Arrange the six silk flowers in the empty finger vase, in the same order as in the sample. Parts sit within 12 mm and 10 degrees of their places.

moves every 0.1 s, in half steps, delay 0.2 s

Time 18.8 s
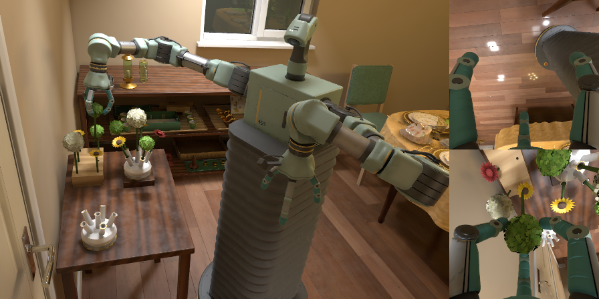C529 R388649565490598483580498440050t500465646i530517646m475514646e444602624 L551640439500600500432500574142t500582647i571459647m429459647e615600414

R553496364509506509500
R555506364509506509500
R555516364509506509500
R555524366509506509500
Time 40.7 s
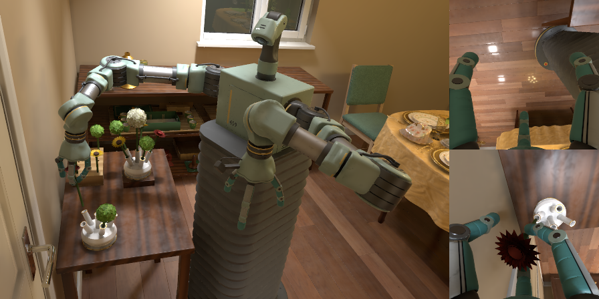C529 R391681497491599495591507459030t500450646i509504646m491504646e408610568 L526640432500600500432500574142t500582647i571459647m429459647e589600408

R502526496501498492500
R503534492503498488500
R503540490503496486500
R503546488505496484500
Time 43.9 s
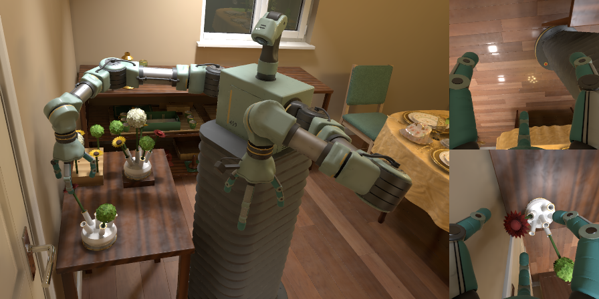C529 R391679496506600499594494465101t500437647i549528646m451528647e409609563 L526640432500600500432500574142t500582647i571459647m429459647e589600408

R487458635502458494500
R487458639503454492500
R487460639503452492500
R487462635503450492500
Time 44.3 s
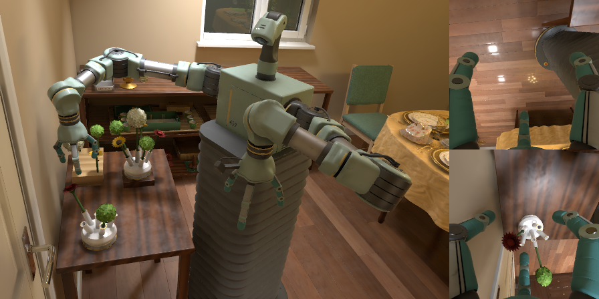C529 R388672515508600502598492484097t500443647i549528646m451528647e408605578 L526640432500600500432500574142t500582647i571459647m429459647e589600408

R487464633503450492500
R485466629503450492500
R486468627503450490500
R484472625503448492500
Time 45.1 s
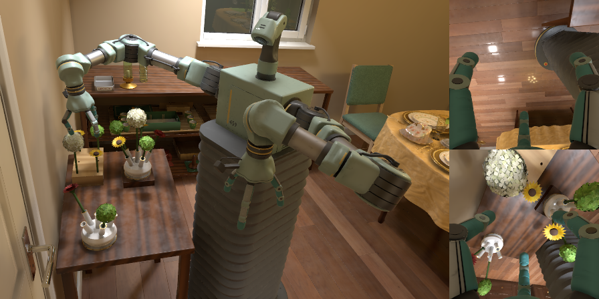C529 R383663556513599510592484536097t500443647i549528646m451528647e414599608 L526640432500600500432500574142t500582647i571459647m429459647e589600408

R475512628503450492500
R473528628503448492500e522526550
R471540628503448492500e520536546
R472556626505450492500
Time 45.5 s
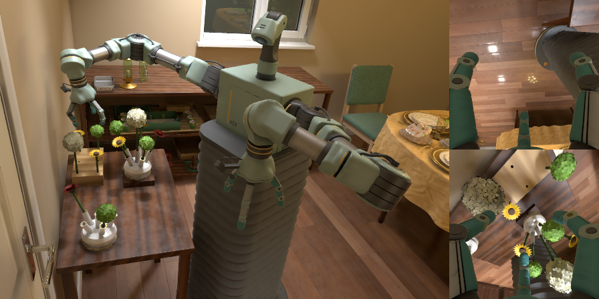C529 R379664579514598515576479561097t500443647i549528646m451528647e420601621 L526640432500600500432500574142t500582647i571459647m429459647e589600408

R472566622504454494500
R475572610502460494500
R478572597502466496500
R484564573502474496500
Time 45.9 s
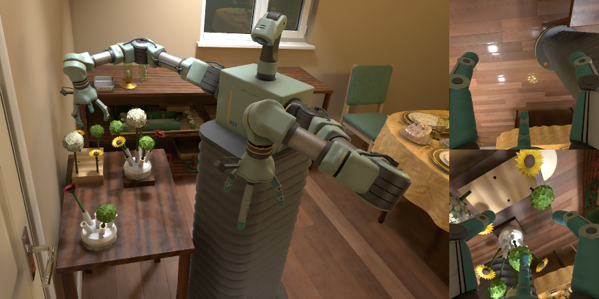C529 R374674598514597520557476578097t500443647i549528646m451528647e423607627 L526640432500600500432500574142t500582647i571459647m429459647e589600408

R492552551502480498500
R498532530
hold
hold
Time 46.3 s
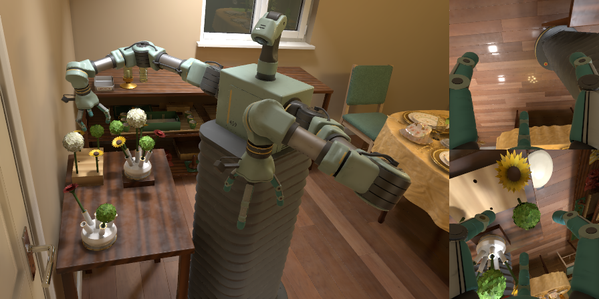C529 R372683608513597523547474584097t500443647i549528646m451528647e424609628 L526640432500600500432500574142t500582647i571459647m429459647e589600408

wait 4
R504496498
R504496496
hold
hold
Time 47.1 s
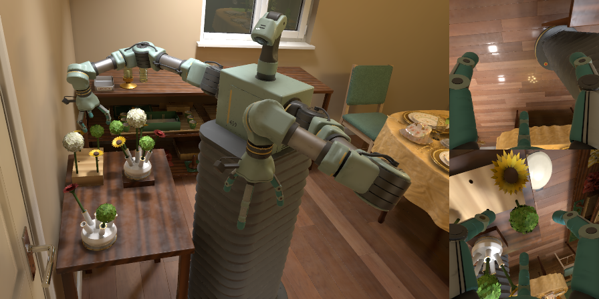C529 R372684609513597523546474585097t500443647i549528646m451528647e424610629 L526640432500600500432500574142t500582647i571459647m429459647e589600408

hold
hold
R503512506t500503500i495497500m504498500
R505528512
R509546517t500503500i495497500m504498500
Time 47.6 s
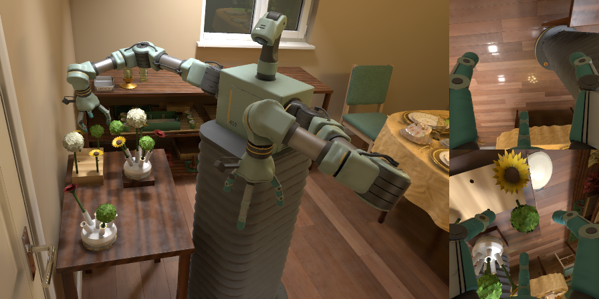C529 R372684608513597523546474585097t500443647i549528646m451528647e424610629 L526640432500600500432500574142t500582647i571459647m429459647e589600408

R511556517t500503500i495497500m504498500
R511554515i495497500m504498500
R509546513t500503500m504497500
R507530509t500505500i496498500m504497500
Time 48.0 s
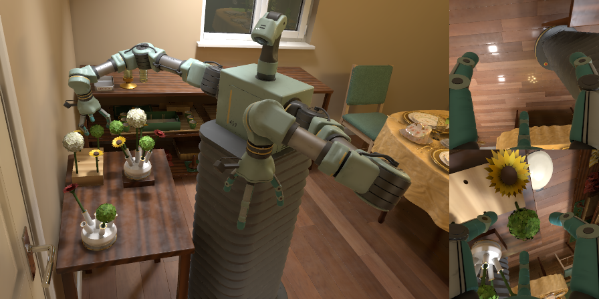C529 R373691611513596523546474585086t500447647i543525646m456526647e424612629 L526640432500600500432500574142t500582647i571459647m429459647e589600408

Ri496498500m504497500
Rt500505500i496498500m504498500
Rt500505500i496498500m504498500
Rt500505500i496498500m505498500
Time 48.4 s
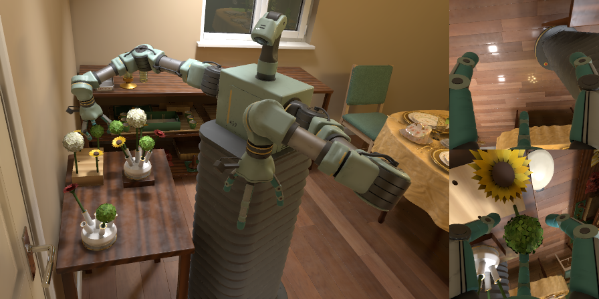C529 R373697612513596523546474585077t500451647i539522646m460523647e424613629 L526640432500600500432500574142t500582647i571459647m429459647e589600408

Rt500505500i496498500m505497500
Rt500505500i496498500m505497500
Rt500505500i496497500m505497500
Rt500505500i496497500m505497500
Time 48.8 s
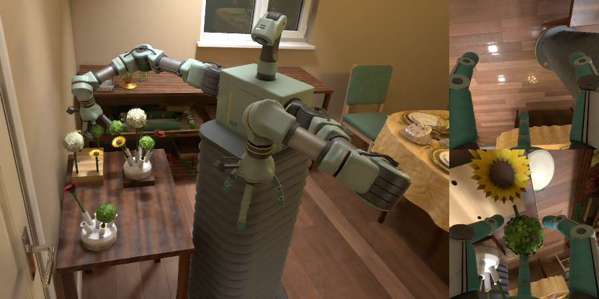C529 R373697612513597523546474585066t500457647i534520646m465521647e424613629 L526640432500600500432500574142t500582647i571459647m429459647e589600408

Rt500505500i496497500m505497500
Rt500505500i496498500m505497500
Rt500505500i496498500m505497500
Rt500502500i496498500m502499500
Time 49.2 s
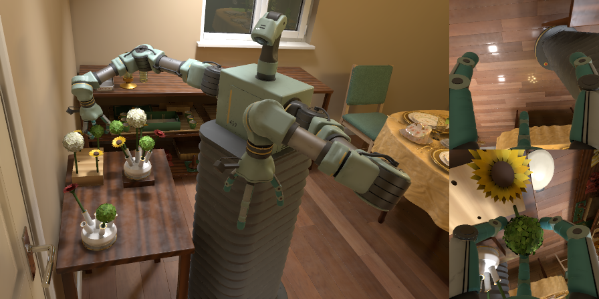C529 R373697612513597523546474585054t500463647i530517646m470517647e424613629 L526640432500600500432500574142t500582647i571459647m429459647e589600408

Rt500503499i496498499m504497498
Rt500504498i494497498m507496497
Ri495497498
Rm506497498
hold
Rm505497499
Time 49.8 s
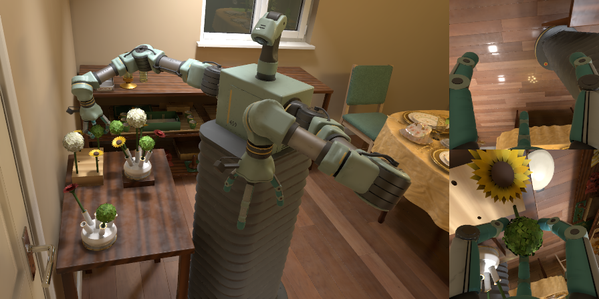C529 R373697612513597523546474585048t500466646i527516646m473515646e424613629 L526640432500600500432500574142t500582647i571459647m429459647e589600408

hold
hold
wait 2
R502478500
R502458500
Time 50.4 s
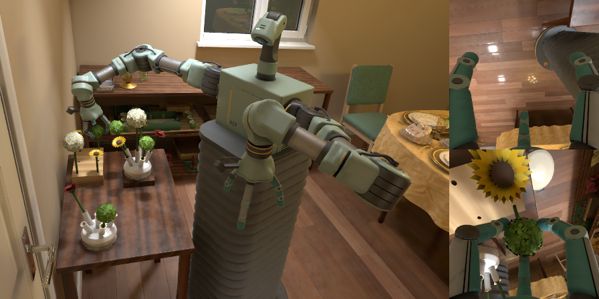C529 R373697612513597523546474585048t500466646i527515646m473515647e424613629 L526640432500600500432500574142t500582647i571459647m429459647e589600408

R504434500
R506420498
R508418495498502500500
R511422485498506500500
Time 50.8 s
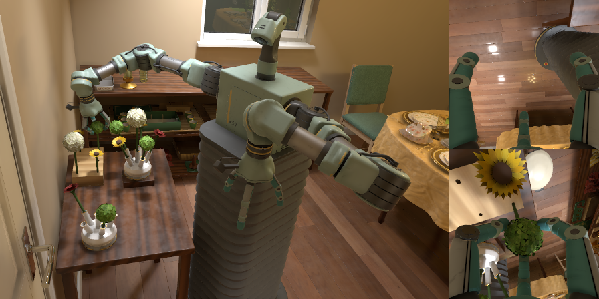C529 R373691612513597523546474585048t500466646i527515646m474515647e425612630 L526640432500600500432500574142t500582647i571459647m429459647e589600408

R519422469496512498500
R526416450494516496500
R536408431492522495500
R543406415491528493500
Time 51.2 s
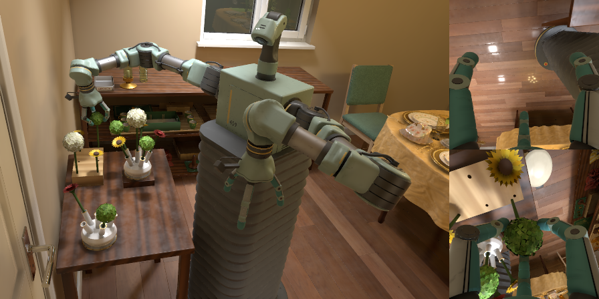C529 R375679609514597521549475584047t500466646i527515646m474515647e427611633 L526640432500600500432500574142t500582647i571459647m429459647e589600408

R546408403489534493500
R549414396487538493500
R549426388485540491500
R552440380485540491500
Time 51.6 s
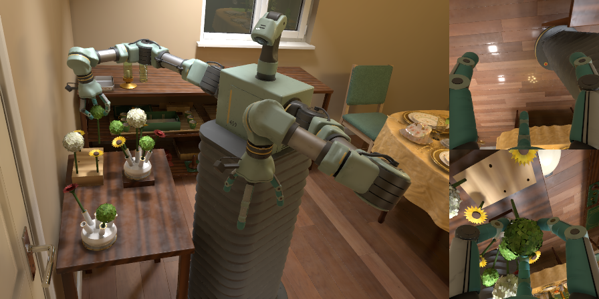C529 R381665596519597513560478577047t500466646i527515646m474515646e426608631 L526640432500600500432500574142t500582647i571459647m429459647e589600408

R552462376485542491500
R551480370485542491500
R551498370483544491500
R551510368483544491500
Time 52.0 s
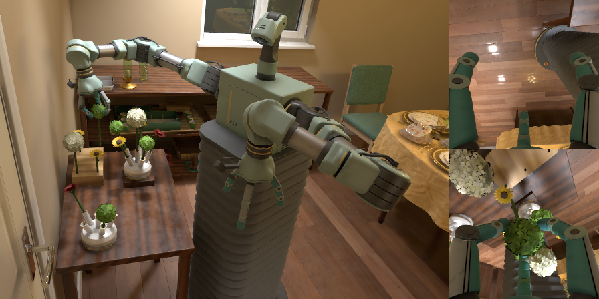C529 R388657577525597501575481563047t500466646i527515646m474515646e423605627 L526640432500600500432500574142t500582647i571459647m429459647e589600408

R553518370483546491500
R555524370483544491500e481510466
R557528372483544491500
R557530372483542493500i496496499
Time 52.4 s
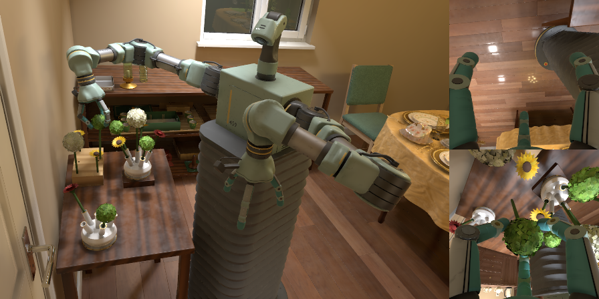C529 R396659553528595485588481544047t500466646i527515646m474515646e420607621 L526640432500600500432500574142t500582647i571459647m429459647e589600408

R559532372485540493500
R556534374487536493500
R554534382487532493500
R549532396489526493500
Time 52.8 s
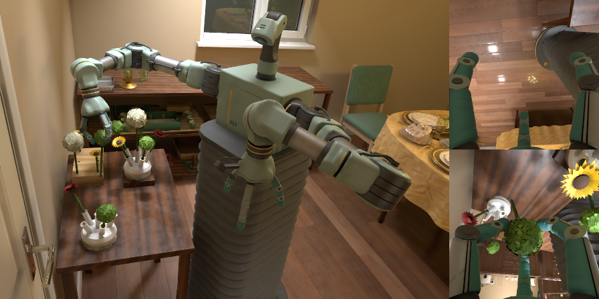C529 R405664533527592471595481525047t500466646i527515646m474515646e416609615 L526640432500600500432500574142t500582647i571459647m429459647e589600408

R539528417490520495500
R529524438494516498500
R519516461t500504500i496498499m503496499
hold
